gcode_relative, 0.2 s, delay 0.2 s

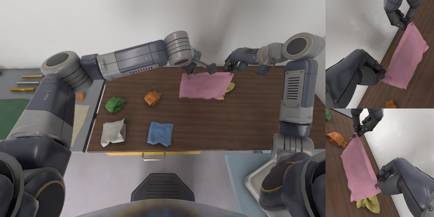R 548 -293 1069, 19 0 -98, 74 66 14, 0, tips 15 49 120, 23 57 126, 3 55 125, -13 49 122, -27 51 110. L 548 -117 1074, 20 0 -98, -81 56 -16, 0, tips 15 -42 124, 22 -51 126, 5 -43 123, -12 -47 122, -28 -49 109. Base. Head 0 57. Camera 104 -2 1472, 54 0 -84, 0 -100 0

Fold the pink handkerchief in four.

G4 P0
